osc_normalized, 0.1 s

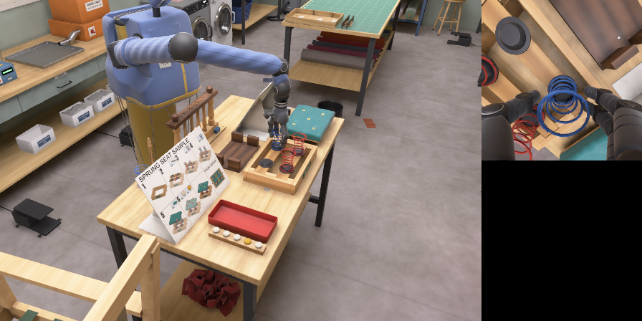R 836 109 971, 0 0 -100, -91 41 0, 77, tips 0 -51 176, 15 49 178, -15 49 178. Base. Camera 1865 -1124 1992, -59 56 -58, 69 72 0

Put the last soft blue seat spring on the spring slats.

[0.001, 0.000, 0.043, 0.000, 0.000, 0.000, -0.02, 0.000, 0.000, 0.000, 0.000, 0.000, 0.000, 0.000, 0.000, 0.000, 0.000, 0.000, 0.000]
